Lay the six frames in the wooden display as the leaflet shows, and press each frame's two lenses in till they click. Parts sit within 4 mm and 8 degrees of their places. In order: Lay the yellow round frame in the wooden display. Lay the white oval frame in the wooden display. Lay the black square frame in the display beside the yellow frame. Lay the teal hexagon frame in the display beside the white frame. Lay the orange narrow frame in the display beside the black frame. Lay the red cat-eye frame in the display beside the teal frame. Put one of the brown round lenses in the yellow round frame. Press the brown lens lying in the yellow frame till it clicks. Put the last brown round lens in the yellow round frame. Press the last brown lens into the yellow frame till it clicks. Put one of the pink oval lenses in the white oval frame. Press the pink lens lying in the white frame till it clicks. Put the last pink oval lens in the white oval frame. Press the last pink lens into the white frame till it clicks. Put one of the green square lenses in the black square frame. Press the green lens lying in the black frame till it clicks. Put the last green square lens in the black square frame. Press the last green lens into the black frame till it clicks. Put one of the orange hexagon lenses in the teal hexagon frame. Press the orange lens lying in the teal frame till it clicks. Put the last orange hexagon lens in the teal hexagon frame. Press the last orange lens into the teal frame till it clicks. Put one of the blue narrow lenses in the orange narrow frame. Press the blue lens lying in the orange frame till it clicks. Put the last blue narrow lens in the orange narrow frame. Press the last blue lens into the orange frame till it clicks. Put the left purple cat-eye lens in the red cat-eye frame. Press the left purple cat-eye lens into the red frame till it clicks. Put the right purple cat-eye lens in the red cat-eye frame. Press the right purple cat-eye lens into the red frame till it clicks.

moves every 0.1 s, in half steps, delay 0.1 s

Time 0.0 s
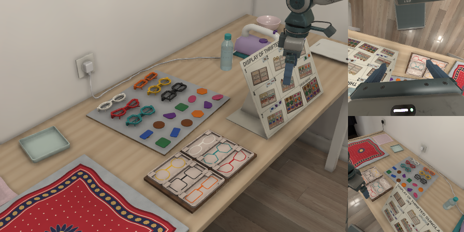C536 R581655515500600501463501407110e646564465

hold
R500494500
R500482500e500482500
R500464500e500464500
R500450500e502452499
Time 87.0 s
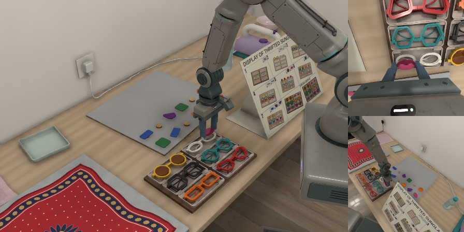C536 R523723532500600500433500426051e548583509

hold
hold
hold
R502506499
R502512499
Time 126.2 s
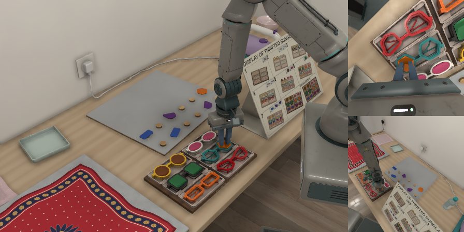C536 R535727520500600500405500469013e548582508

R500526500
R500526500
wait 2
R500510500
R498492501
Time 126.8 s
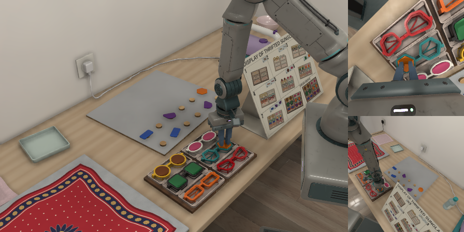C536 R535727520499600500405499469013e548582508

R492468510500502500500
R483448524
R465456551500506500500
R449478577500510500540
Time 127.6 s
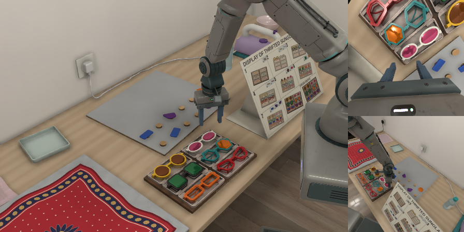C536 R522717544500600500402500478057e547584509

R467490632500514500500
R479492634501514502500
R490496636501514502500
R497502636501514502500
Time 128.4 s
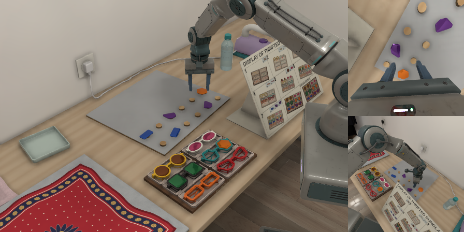C536 R519718599501600499400501499057e548608537

R511538561
R506532537
R501518516501502502500
R501510504
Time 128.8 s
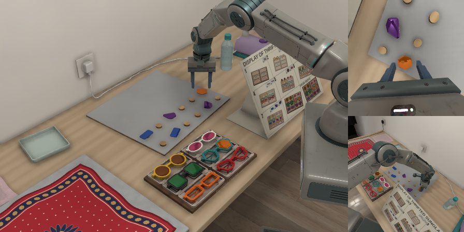C536 R521725610500600499400500502057e550618544

hold
R500502500
hold
R500500500
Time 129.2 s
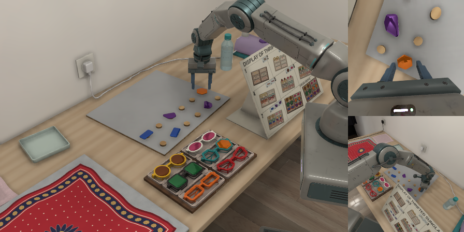C536 R521726611500600500400500503057e550618544

hold
hold
R502504499
R504508499
R504512499
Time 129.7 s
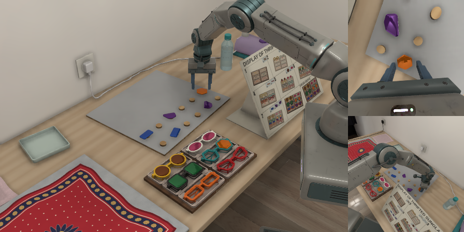C536 R521727610500600500400500503057e550618544

R504514499500502500500
R503516501
R503514501
R500508500
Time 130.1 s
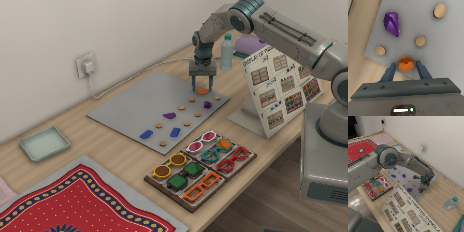C536 R522730610500600500400500504057e550620545

hold
R500500500
R500500500500500500460
R500500500500500500460
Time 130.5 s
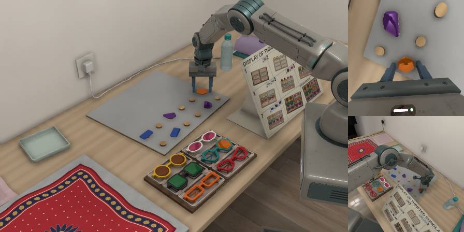C536 R522730610500600500400500504048e550620545

R500500500500500500460
R500500500502500499490
R500500500500500500490
R500500500500500500490
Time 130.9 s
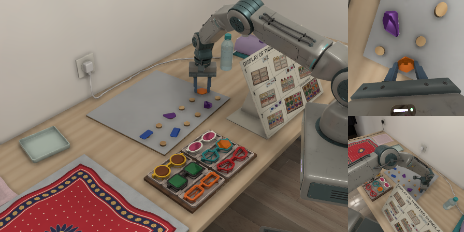C536 R522730610500600500400500504043e550620545

hold
hold
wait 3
R498482497
R493464490
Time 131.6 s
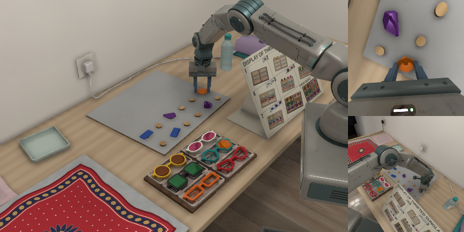C536 R522730610500600500400500504043e550620544

R479446470500496500500e486456466
R464446447500494500500
R451462415500492500500
R449482392499490498500
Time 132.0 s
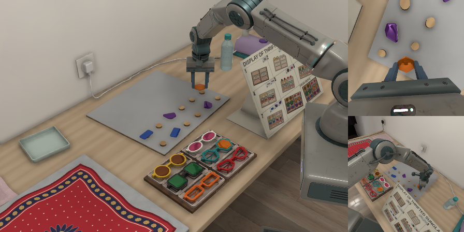C536 R516720603499600500400499501043e546610536

R458496373499488498500
R471498367500488500500
R490498363500488500500
R505498363499486498500
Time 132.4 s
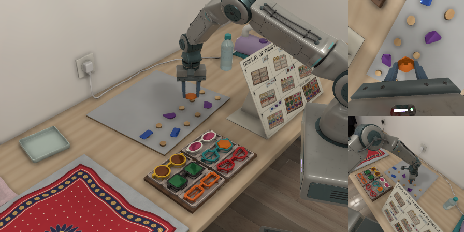C536 R508719577499600500400499493043e542599520

R519500363499486498500
R529500363500488500500
R536498366500488500500
R540498368499488498500
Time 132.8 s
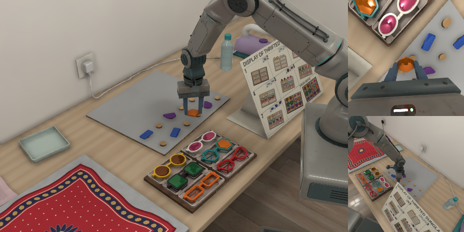C536 R512719549499600500401499484043e543588506

R543500368499488498500
R542500371499488498500
R538500379500488500500
R530504392500488500500
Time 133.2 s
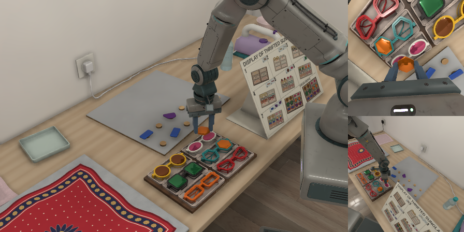C536 R519719522500600500403500475043e546580494

R519510419
R511514446499494498500
R504516471
R501516487
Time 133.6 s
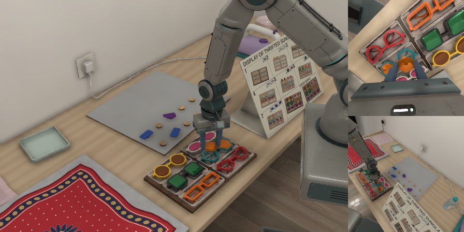C536 R523721507500600500405500469043e545580489

R501512497
R501508502
hold
hold
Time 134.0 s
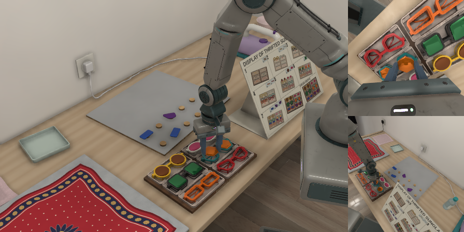C536 R523723506500600500405500469043e544581490

hold
R500506500
R499512503
R499516503
R499514503
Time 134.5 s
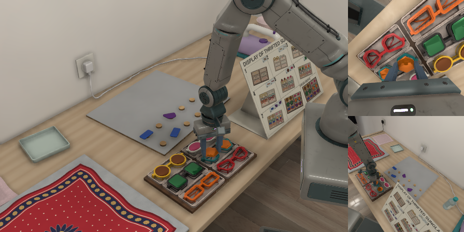C536 R523725506500600500405500469043e543583491

R500508500
R499504498500500500510
R499500498500500500509
R500500500
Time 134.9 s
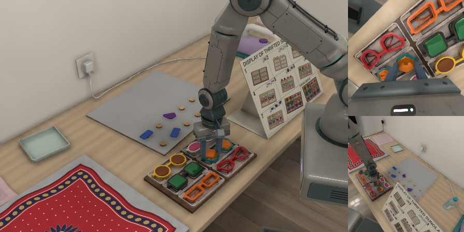C536 R523727506500600500405500469053e542584491

hold
hold
hold
R500494500
R500486500
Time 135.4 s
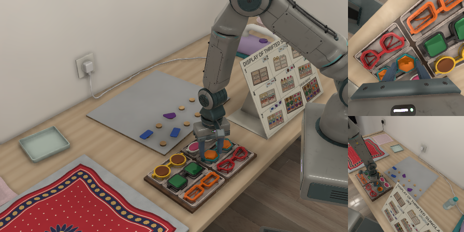C536 R523727506500600500405500469052e542583491

R500484500
R500490500500500500461
hold
hold
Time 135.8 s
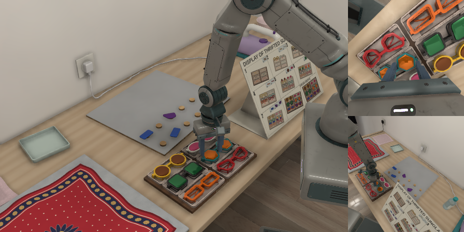C536 R523724506500600500405500469028e544582490

R500504500
R500508500
R500516500
R501520502
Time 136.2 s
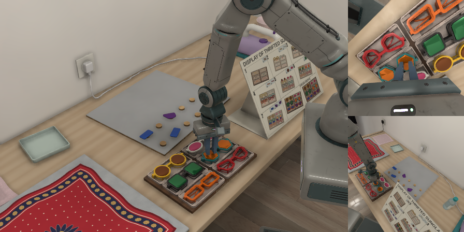C536 R523725506500600500405500469013e543583491

R500524500
R500526500
R500526500
hold
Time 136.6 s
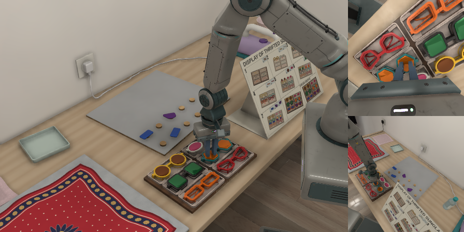C536 R523727506500600500405500470013e542584492

hold
R500508500
R498490501500498500500
R491466511500490500500
R479448526500478500500
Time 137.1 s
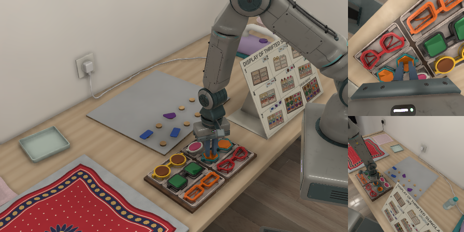C536 R522726506500600500405500469013e543583491

R454460554500456500500
R433486578500438500540
R416506597500424500540
R414512601500418500540
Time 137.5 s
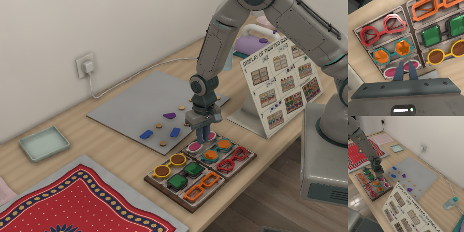C536 R512719519500600500421500438034e544583497

R420518595498422501515e477556569
R430524582498432501500e480558563
R451528559500452500500e484550547
R467524537501470502500
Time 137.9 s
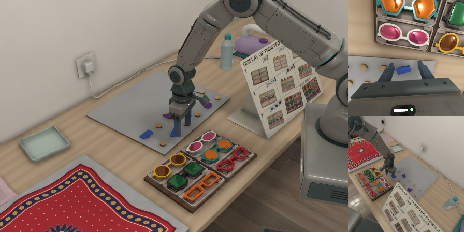C536 R497723538501600499463500407064e540595510

R484516516501486502500
R495508506
hold
R499502498
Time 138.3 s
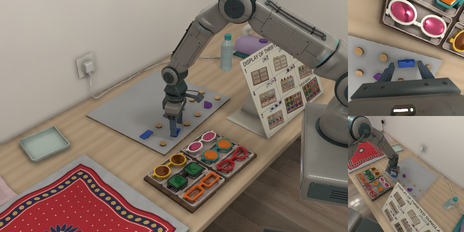C536 R494726541500600500471500404064e539597513

hold
hold
hold
R498502501
R496506501
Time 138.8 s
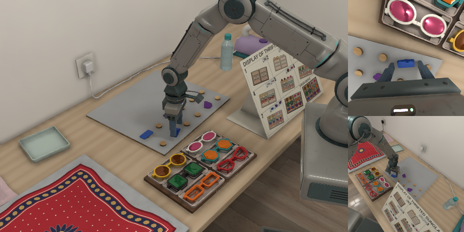C536 R494726541500600500471500404064e539598512

R494512502
R496516501
R498516501
R500514500
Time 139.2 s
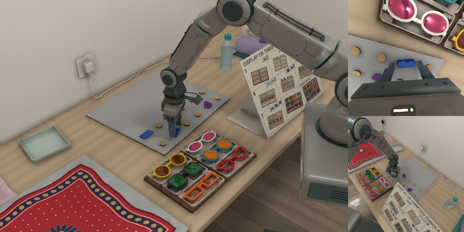C536 R493729541500600500471500404064e538600513

R500508500
hold
R500500500
R500500500500498500460
